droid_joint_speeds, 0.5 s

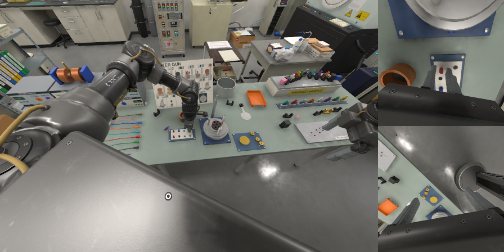R joints 130 39 -128 115 -68 22 -110, 480 -310 1181, 0 0 -100, -100 0 0, 110. L joints 87 21 -125 91 -54 -4 -95, 512 205 886, 0 0 -100, -96 -27 0, 24. Torso joints 863. Base. Camera 116 30 1548, 51 23 -83, 41 -91 0

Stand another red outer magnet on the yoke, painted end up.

[0.00, 0.00, 0.00, 0.00, 0.00, 0.00, 0.00, 0.00, 0.00, -0.01, 0.00, -0.01, 0.00, 0.00, -0.02, 0.93, 0.000, 0.000, 0.000, 0.000]
